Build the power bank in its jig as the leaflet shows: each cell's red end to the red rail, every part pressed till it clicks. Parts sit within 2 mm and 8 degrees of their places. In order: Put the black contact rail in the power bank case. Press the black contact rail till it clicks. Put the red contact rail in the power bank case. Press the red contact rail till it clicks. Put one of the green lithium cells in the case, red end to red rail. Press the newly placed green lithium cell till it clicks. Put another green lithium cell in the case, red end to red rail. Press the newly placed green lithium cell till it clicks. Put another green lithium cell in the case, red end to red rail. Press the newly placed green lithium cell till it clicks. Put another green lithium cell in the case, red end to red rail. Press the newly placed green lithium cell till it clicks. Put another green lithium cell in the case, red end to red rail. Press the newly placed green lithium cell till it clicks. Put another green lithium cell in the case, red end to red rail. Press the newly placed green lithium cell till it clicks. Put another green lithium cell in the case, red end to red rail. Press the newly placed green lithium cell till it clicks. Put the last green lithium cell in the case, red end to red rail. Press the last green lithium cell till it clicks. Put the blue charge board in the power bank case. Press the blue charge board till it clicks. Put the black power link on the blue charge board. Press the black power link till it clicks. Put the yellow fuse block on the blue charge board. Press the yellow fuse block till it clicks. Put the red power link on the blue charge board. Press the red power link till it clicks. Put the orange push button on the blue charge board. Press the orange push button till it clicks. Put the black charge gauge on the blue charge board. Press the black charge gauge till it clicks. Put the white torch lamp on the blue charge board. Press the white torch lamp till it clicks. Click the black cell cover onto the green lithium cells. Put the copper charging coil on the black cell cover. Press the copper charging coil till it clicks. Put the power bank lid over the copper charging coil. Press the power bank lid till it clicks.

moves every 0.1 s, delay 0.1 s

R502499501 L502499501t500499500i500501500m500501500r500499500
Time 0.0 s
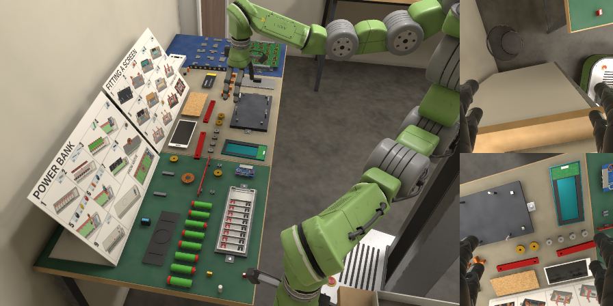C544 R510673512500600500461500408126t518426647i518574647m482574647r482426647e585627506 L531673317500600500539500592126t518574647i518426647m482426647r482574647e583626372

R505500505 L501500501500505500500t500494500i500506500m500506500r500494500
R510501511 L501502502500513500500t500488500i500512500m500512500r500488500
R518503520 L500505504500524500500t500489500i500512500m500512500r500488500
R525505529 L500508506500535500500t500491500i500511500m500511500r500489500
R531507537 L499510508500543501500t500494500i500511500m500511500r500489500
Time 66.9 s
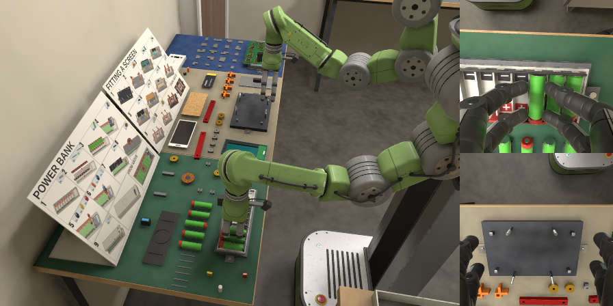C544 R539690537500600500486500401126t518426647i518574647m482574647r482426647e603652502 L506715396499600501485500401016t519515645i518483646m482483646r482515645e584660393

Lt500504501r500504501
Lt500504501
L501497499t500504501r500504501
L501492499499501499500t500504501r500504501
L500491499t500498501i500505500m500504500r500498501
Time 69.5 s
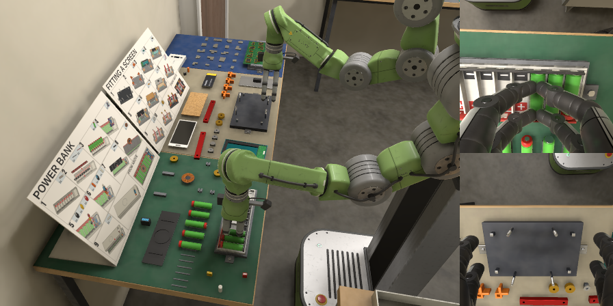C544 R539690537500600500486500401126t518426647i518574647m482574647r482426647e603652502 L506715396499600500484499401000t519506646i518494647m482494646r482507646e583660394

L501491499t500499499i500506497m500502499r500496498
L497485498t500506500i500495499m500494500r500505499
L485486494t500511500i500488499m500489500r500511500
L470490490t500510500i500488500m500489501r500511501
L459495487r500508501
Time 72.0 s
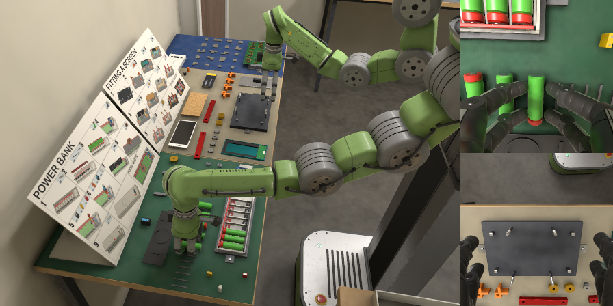C544 R539690537500600500486500401126t518426647i518574647m482574647r482426647e603652502 L475720386500600500484500401019t519518646i518483646m482483646r482518647e552647390

Li500504500
Lt499500500i500500501m500501500r500498499
Lt500497498i500505498m500505498r500494497
Lt500494497i500511495m500511495r500489495
Lt500491496i500514494m500514494r500486494
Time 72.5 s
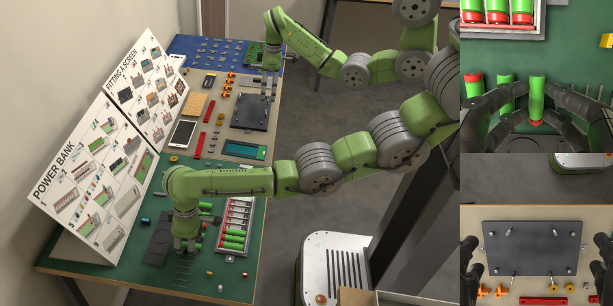C544 R539690537500600500486500401126t518426647i518574647m482574647r482426647e603652502 L475720386500600500484500401015t518515646i518485647m482485647r482515647e552647390

Lt500492497i500512495
Lm500512495
Lr500487495
hold
L501499500
L501495500
L502489500
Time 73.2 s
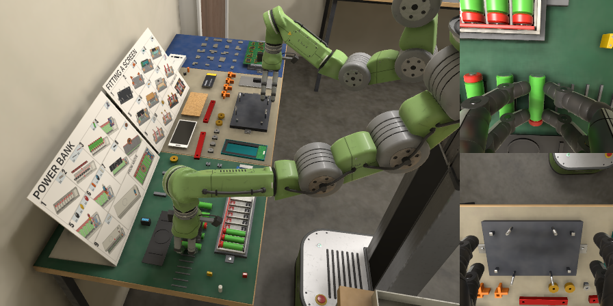C544 R539690537500600500486500401126t518426647i518574647m482574647r482426647e603652502 L476720386500600500484500401013t518514646i518486646m482486646r482514646e552647390

L505480501
L511474504
L524478511
L537487518
L545495522
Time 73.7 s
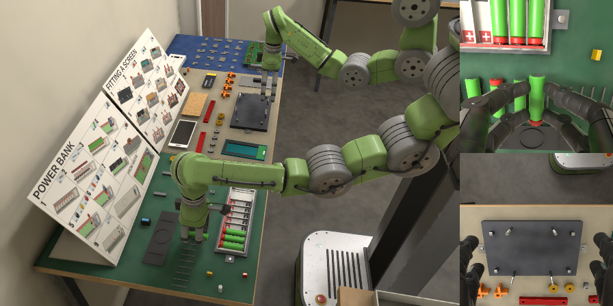C544 R539690537500600500486500401126t518426647i518574647m482574647r482426647e603652502 L483710390499600500484500401012t518514646i518486646m482486646r482514646e559649391

L546498522
L543500520
L539502518
L528505513
L516507507
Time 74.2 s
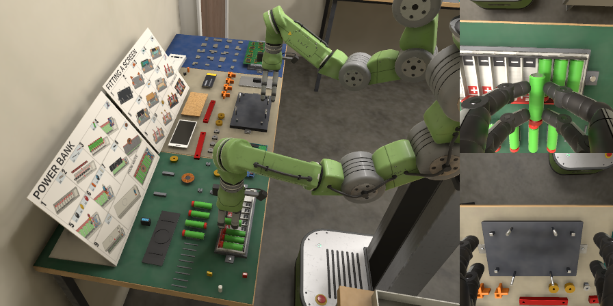C544 R539690537500600500486500401126t518426647i518574647m482574647r482426647e603652502 L503709399499600500484499401012t518514646i518486646m482486646r482514646e580658395

L507505503
hold
hold
hold
L501503500
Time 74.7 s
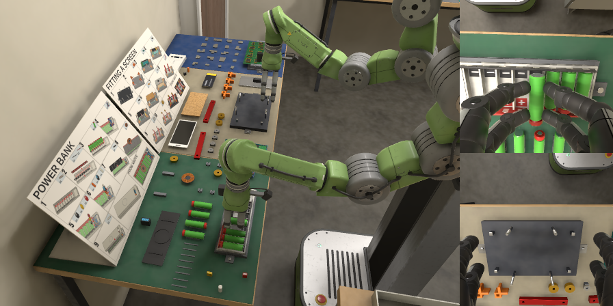C544 R538690537500600500486500401126t518426647i518574647m482574647r482426647e603652502 L507711401500600500484500401012t518514646i518486646m482486646r482514646e584660395

L501508500
L501510500500499501500
L501508500
L501505500
L501501500
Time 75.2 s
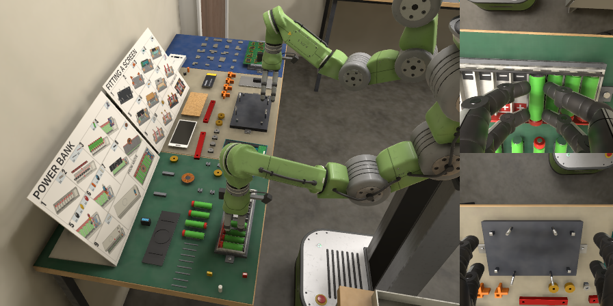C544 R539690537500600500486500401126t518426647i518574647m482574647r482426647e603652502 L507715402499600500485499401012t518514646i518486646m482486646r482514646e584661395

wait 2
Lt500494498i500509496m500510496r500491497
Lt500498499i500503499m500503499r500497499
Lt500501500i500499500m500499500r500501500
Lt500502500i500499500m500499500
Lt500502500i500499500m500499500r500502500
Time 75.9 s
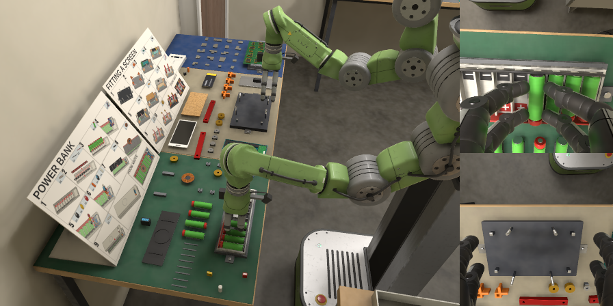C544 R539690537500600500486500401126t518426647i518574647m482574647r482426647e603652502 L507715402499600500485499401015t518515646i518484646m482484646r482514646e584661395

Lt500503500i500499499r500503500
L501500499i500499500m500499500
Li500499500
L501499499t500503501r500504501
L501494499500501499500t500503501
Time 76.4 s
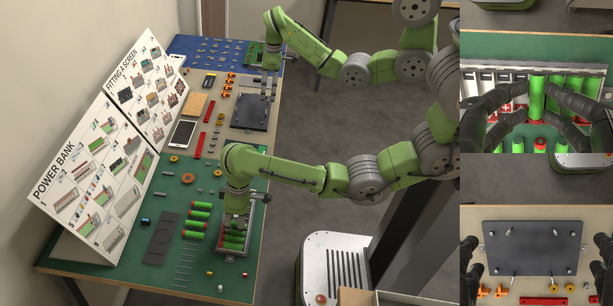C544 R539690537500600500486500401126t518426647i518574647m482574647r482426647e603652502 L507716402499600500485499401017t518516645i518483646m482483646r482515645e584661395

L500490498t500504501
L500493499501501500500t500501501i500499500m500499500
Li500498500
L501499500500500500500m500499500
Lt500498500i500502500m500502500r500498500
Lt500495500i500503500m500504500r500496500
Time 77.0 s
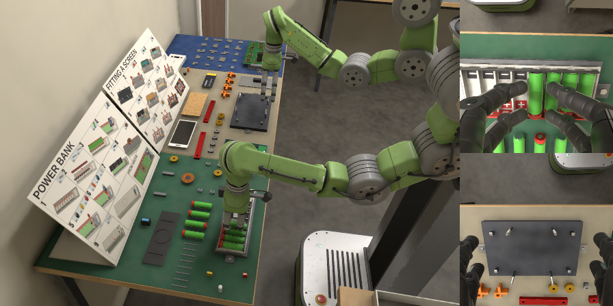C544 R539690537500600500486500401126t518426647i518574647m482574647r482426647e603652502 L507713402500600500483500401021t518519647i518482646m482482646r482518646e584660395

Lm500504500
Lt500495500i500504500m500505500r500496500
Lt500495500m500505500r500496500
Lt500495500i500503500m500505500r500496500
Lt500495500i500504500m500505500r500496500
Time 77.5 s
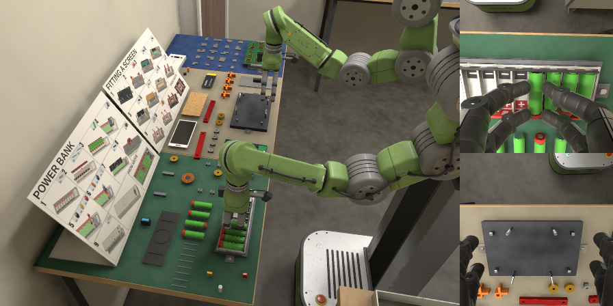C544 R539690537500600500486500401126t518426647i518574647m482574647r482426647e603652502 L507713402500600500483500401010t518512647i518486646m482488646r482514646e584660395

Lt500495500m500505500r500496500
Lt500495500i500504500m500505500r500496500
Lt500497500i500504500m500504500r500496500
Lm500499500r500496501
L501503499i500504500m500499499r500496500
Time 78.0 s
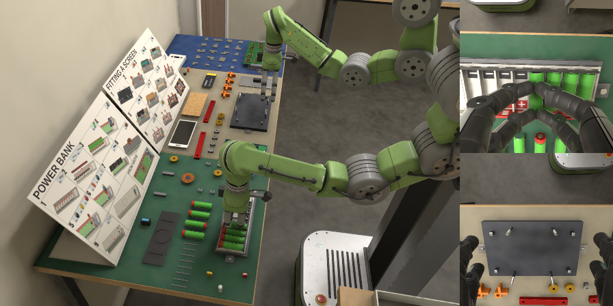C544 R539690537500600500486500401126t518426647i518574647m482574647r482426647e603652502 L507713402500600500483500401000t518505647i518491646m482493647r482508646e584660395

L501506499i500505500
L501508500t500496498i500505498m500508498r500495497
L502510500t500493497i500508496m500511497r500491496
L501512500m500511496r500491496
L501511499
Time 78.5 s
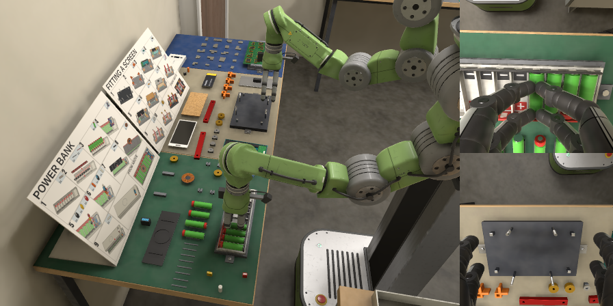C544 R539690537500600500486500401126t518426647i518574647m482574647r482426647e603652502 L507715402499600500483500401000t518505647i518492647m482493647r482507647e584661395

L502512499
hold
hold
L502505499
L502498499
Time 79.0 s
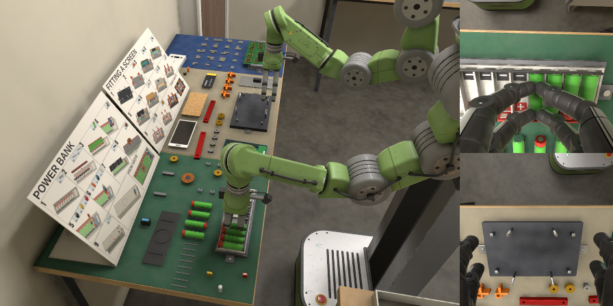C544 R539690537500600500486500401126t518426647i518574647m482574647r482426647e603652502 L507715402498600500483500401000t518505647i518492646m482493647r482507646e584661395

L501491499t500499498i500503498m500505497r500496497
L498485499t500508500i500496500m500495500r500505500
L486486496t500513500i500491500m500489500r500511500
L471490493t500512501i500490501m500489501r500511501
L459495491
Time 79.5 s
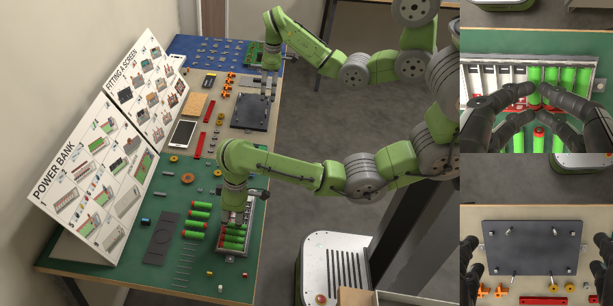C544 R539690537500600500486500401126t518426647i518574647m482574647r482426647e603652502 L504711401500600500483500401006t518511646i518489646m482490646r482510646e581659395

L455499491
L456501491
L462501492
L473500494
L484500496
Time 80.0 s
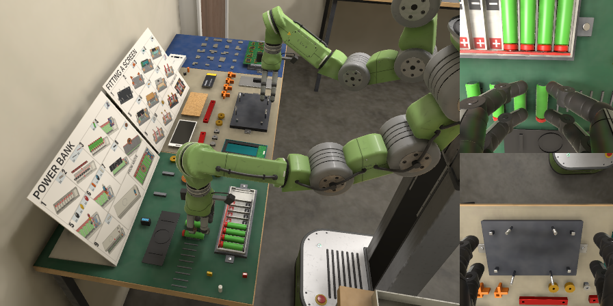C544 R538690537500600500486500401126t518426647i518574647m482574647r482426647e603652502 L482710396501600500483500401020t518518647i518482647m482483647r482518647e559650394

L493500498
hold
hold
hold
L501505500
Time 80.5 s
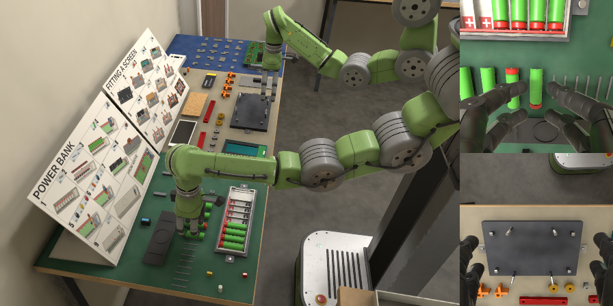C544 R539690537500600500486500401126t518426647i518574647m482574647r482426647e603652502 L477711395500600500483500401020t518518647i518482647m482482647r482518647e555647394

L501511500
L501516500
L501518500
L501514500
L501509500
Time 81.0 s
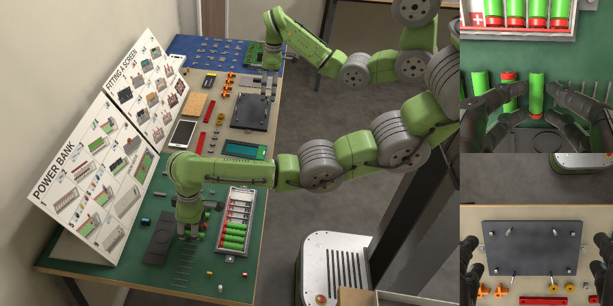C544 R539690537500600500486500401126t518426647i518574647m482574647r482426647e603652502 L477717395500600500483500401020t518518647i518482647m482482647r482518647e554648394

L502505499
Lm500499500
L502501500
Lt500496499i500502500m500503500r500497500
Lt500494499i500504500m500505500r500495500
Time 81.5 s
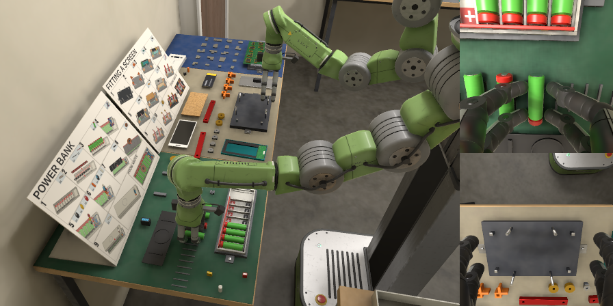C544 R539690537500600500486500401126t518426647i518574647m482574647r482426647e603652502 L477720395500600500483500401020t518518647i518483646m482483647r482518647e554649394

Lt500494500i500504500r500495500
Lt500499500i500501500m500501500r500498500
Lt500497498i500506498m500506497r500494497
Lt500493496i500511495m500512495r500489495
Lt500491496i500513494m500514494r500486494
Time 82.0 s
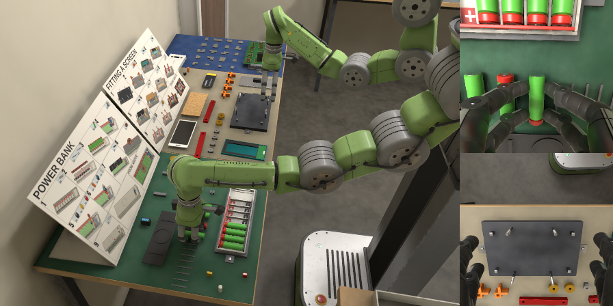C544 R539690537500600500486500401126t518426647i518574647m482574647r482426647e603652502 L477720395500600500483500401015t518515647i518485647m482485647r482515647e554649394

Li500512495r500487495
hold
hold
hold
L501495500
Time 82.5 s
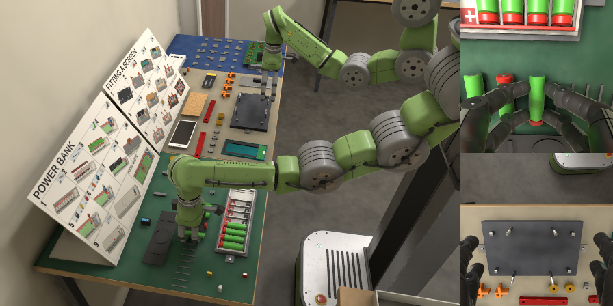C544 R539690537500600500486500401126t518426647i518574647m482574647r482426647e603652502 L477720395500600500483500401013t518514646i518486646m482486646r482514646e554649394

L502490500
L504481501
L509475503
L523478508
L537486513
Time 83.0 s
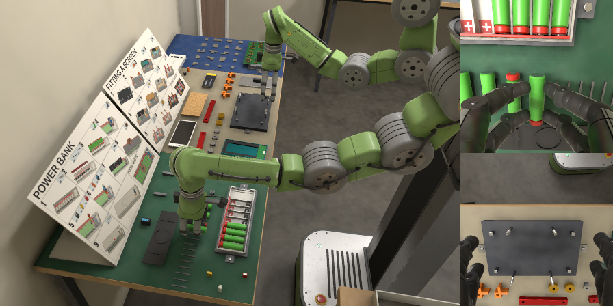C544 R538690537500600500486500401126t518426647i518574647m482574647r482426647e603652502 L479713396499600500483500401013t518514646i518486646m482486646r482514646e557649394

L544493516
L545497517
L543501516
L538503514e532507502
L527505510
